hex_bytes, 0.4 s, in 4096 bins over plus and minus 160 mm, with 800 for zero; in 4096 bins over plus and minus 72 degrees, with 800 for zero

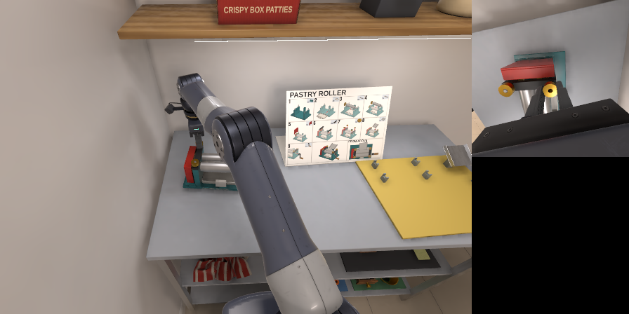R -135 573 628, 0 100 0, -15 0 99, 25. Base. Head -3 46. Camera 718, 0 72 69, 100 0 0

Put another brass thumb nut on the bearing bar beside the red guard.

8037FC86A8027FD947FFF800800800800800
